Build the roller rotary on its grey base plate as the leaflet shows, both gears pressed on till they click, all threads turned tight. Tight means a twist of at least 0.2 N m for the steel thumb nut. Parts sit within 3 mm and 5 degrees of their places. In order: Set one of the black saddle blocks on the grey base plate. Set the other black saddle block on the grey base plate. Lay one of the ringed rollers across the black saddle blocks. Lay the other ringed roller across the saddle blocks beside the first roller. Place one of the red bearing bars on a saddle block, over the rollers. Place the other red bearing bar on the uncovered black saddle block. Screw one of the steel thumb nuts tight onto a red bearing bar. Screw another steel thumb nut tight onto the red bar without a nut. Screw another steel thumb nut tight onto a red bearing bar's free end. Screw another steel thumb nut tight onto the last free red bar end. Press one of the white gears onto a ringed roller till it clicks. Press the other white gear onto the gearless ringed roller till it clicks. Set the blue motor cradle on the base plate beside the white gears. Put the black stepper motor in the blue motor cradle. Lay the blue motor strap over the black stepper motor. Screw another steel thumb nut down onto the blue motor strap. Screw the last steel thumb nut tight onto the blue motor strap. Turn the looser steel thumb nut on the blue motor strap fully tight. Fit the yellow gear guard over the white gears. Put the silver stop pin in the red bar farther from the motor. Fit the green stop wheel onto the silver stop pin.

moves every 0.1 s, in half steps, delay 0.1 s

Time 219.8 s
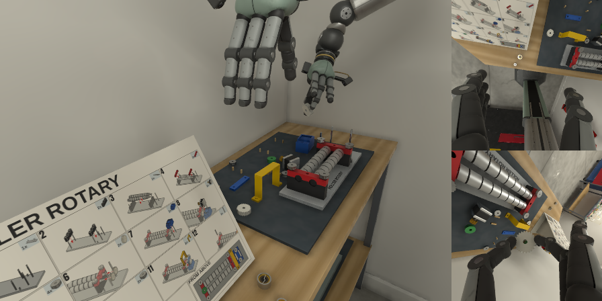C525 R561558443461572443516444419029t500473645i523584643m500520646r477584643e651467462 L516520350502600502557497582126t500576645i523426647m500426647r477426647e493420279

R584506533532460550500 L560498593506502497500e517498601
R583518535535462549500 L560500593505502496500
R581532536535464547500 L562500594505502496500
R576554531538464546500 L562502594506502497500
R568572526539464545500 L560506593506502497500
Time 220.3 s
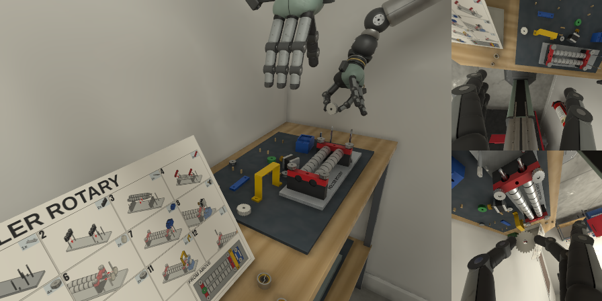C525 R584566454446567450564494423029t500473645i523584643m500520646r477584643e675471452 L534520379505600506558492581126t500576645i523426647m500426647r477426647e500421310

R559590521540466543500 L559520590
R547600519538470539500 L557534587505502498500e543528591
R536604513531478531500e453532522 L553552582506502497500e542538585
R523596508521486521500e451546518 L549568573506502497500
R513582498e455552514 L539584558506502497500
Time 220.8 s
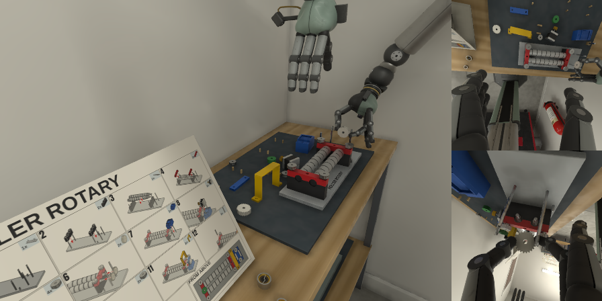C525 R596590460437563455575535444029t500473645i523584643m500520646r477584643e669477455 L549531403508599510559487580126t500576645i523426647m500426647r477426647e511430334

R507560492504498505500e466544508 L528596543
R498526495t500514496i500505497m500478491e479524504 L522604531505502498500
Rt500512496m500480492e493508501 L518608521506502497500
Rt500507499m500488496 L515610518
L513610518505500498500e514596533
